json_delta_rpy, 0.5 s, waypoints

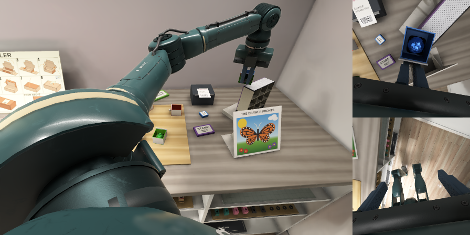R 403 -106 351, 0 0 -100, 0 -100 0, 110. L 595 375 234, 13 6 -99, 48 -88 1, 10. Base. Head 57 40. Camera 76 71 505, 42 64 -65, 84 -55 0

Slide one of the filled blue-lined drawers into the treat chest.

{"right": {"position": {"x": -0.1, "y": -0.2, "z": -0.1}}, "left": {"position": {"x": 0.3, "y": -0.3, "z": 0.8}, "grip": 0.00}, "base": {"forward": 113.5, "left": -64.7, "turn_left": 0.1}, "head": {"pan": -0.1, "tilt": 0.0}}
